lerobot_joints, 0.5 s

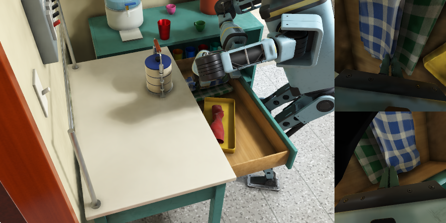R joints 98 -4 -113 108 -127 99 -90, 322 24 53, 33 -23 -92, 43 -83 36, 2. L joints 113 35 -124 114 48 -44 -49, 450 109 50, 26 -27 -93, -47 81 -37, 8. Torso joints 390. Base. Camera 224 1427 1145, 21 -69 -69, -97 -26 -3
{"right_j1.pos": 97.8, "right_j2.pos": -3.8, "right_j3.pos": -112.6, "right_j4.pos": 108.1, "right_j5.pos": -127.1, "right_j6.pos": 98.9, "right_j7.pos": -90.2, "right_grip.pos": 2, "left_j1.pos": 113.4, "left_j2.pos": 34.9, "left_j3.pos": -123.7, "left_j4.pos": 114.5, "left_j5.pos": 48.5, "left_j6.pos": -44.0, "left_j7.pos": -49.4, "left_grip.pos": 7, "t1.pos": 389.9, "forward.pos": 0.0, "left.pos": 0.0, "turn_left.pos": 0.0}

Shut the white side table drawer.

{"right_j1.pos": 97.8, "right_j2.pos": -3.8, "right_j3.pos": -112.6, "right_j4.pos": 108.1, "right_j5.pos": -127.1, "right_j6.pos": 98.9, "right_j7.pos": -90.2, "right_grip.pos": 26, "left_j1.pos": 113.5, "left_j2.pos": 35.0, "left_j3.pos": -123.8, "left_j4.pos": 114.4, "left_j5.pos": 48.6, "left_j6.pos": -43.9, "left_j7.pos": -49.6, "left_grip.pos": 29, "t1.pos": 389.9, "forward.pos": 0.0, "left.pos": 0.1, "turn_left.pos": 0.0}
